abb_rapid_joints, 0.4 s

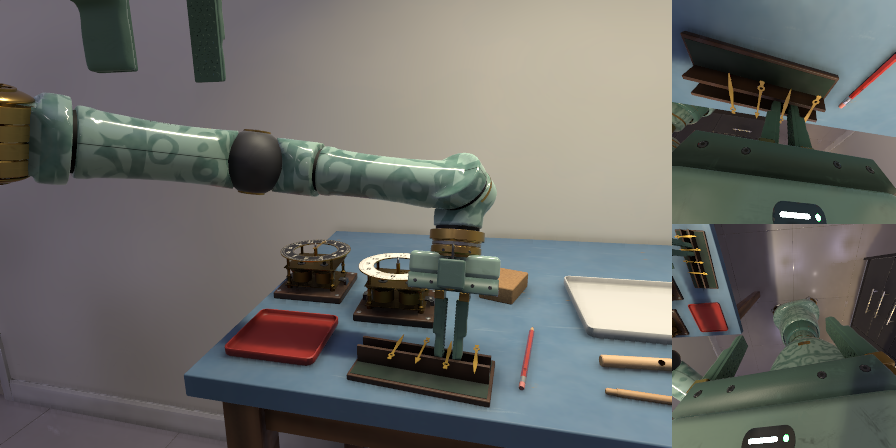R joints 141 3 -92 80 -91 120 -143, 410 42 382, 0 0 -100, 0 -100 0, 110. L joints 86 39 -80 51 133 -103 118, 609 320 43, -9 -33 -94, 97 -23 -1, 11. Torso joints 258. Camera 539 -232 352, -12 96 -25, 99 12 -4
T_ROB_R: MoveAbsJ [141.1,3.3,-92.0,79.8,-91.5,119.9,-142.6], vmax, fine, tool0;
T_ROB_R: g_MoveTo 110.0;
T_ROB_L: MoveAbsJ [86.4,39.4,-79.6,51.5,132.7,-102.7,118.2], vmax, fine, tool0;
T_ROB_L: g_MoveTo 11.5;
Set_torso [258.3];

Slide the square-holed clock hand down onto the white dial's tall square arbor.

T_ROB_L: MoveAbsJ [86.4,39.3,-79.6,51.1,132.8,-102.9,118.1], vmax, fine, tool0;
T_ROB_L: g_MoveTo 3.9;
